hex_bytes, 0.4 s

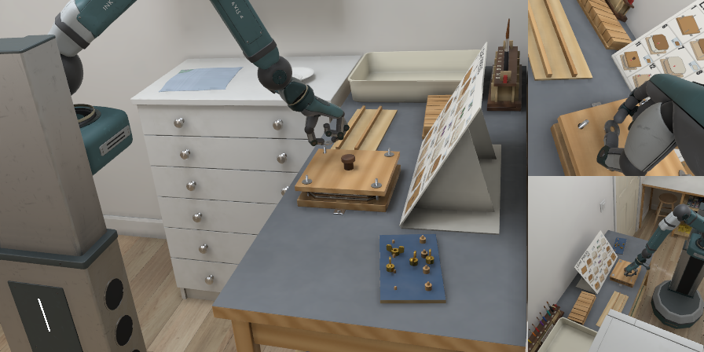R 78 626 1407, 0 100 3, 97 0 24, 7, tips 18 30 107, 18 62 108, 6 44 65. Base. Camera 711, -5 44 90, 99 12 0

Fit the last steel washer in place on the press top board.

8548048798037F07D6FFF800800800800800800800800800800800800
